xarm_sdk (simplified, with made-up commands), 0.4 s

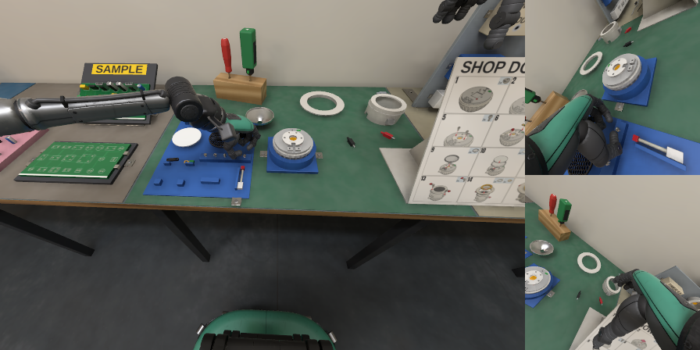R 542 -274 1101, 1 0 -100, 100 0 1, 96, tips 15 -12 123, 21 106 124, 4 106 125, -13 107 122, -28 104 102. L 563 75 809, 0 0 -100, -71 71 0, 8, tips 17 -31 106, 18 -63 108, 6 -43 75, -10 -40 66, -21 -40 59. Base. Head 3 37. Camera 192 4 1182, 62 4 -79, 4 -100 -1
right.set_servo_cartesian([541.9, -273.9, 1101.1, 179.7, 0.2, 89.8])
right.set_gripper_position(850)
right.move_thumb(15.0, -12.1, 123.1)
right.move_index(21.1, 105.7, 124.2)
right.move_middle(4.0, 106.4, 125.3)
right.move_ring(-12.5, 106.8, 121.6)
right.move_little(-28.2, 104.4, 102.2)
left.set_servo_cartesian([563.0, 75.4, 808.8, -179.9, -0.1, -134.9])
left.set_gripper_position(67)
left.move_thumb(17.1, -30.6, 106.2)
left.move_index(17.9, -63.2, 107.7)
left.move_middle(6.3, -43.3, 74.6)
left.move_ring(-9.8, -39.8, 65.7)
left.move_little(-21.1, -39.5, 59.2)
base.move(0.0, 0.0, 0.0)
head.move(2.6, 37.4)

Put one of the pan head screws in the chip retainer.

right.set_servo_cartesian([541.7, -273.9, 1101.2, 179.7, 0.2, 89.8])
right.move_thumb(14.9, -12.0, 123.1)
right.move_index(21.1, 105.6, 124.2)
right.move_middle(3.9, 106.3, 125.3)
right.move_ring(-12.6, 106.7, 121.6)
right.move_little(-28.2, 104.3, 102.2)
left.set_servo_cartesian([563.3, 76.3, 799.9, -179.9, -0.1, -134.9])
left.set_gripper_position(69)
left.move_thumb(17.1, -30.7, 106.2)
left.move_index(17.8, -63.3, 107.8)
left.move_middle(6.3, -43.2, 74.7)
left.move_ring(-9.8, -39.9, 65.5)
left.move_little(-21.7, -39.6, 58.6)
head.move(2.6, 37.2)
